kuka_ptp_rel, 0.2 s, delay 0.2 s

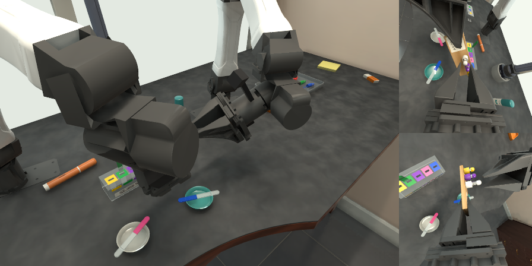R joints 32 21 86 66 54 44, 300 -5 142, -22 55 -81, 23 83 50, 8. L joints 16 4 122 54 30 109, 286 59 149, -24 -83 -50, -95 11 29, 20. Camera 623 -146 447, -66 43 -61, 54 84 0

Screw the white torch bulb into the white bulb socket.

R: GRIP(0.0)
L: PTP_REL {A1 0.91, A2 -0.44, A3 1.00, A4 -2.83, A5 0.00, A6 1.74}
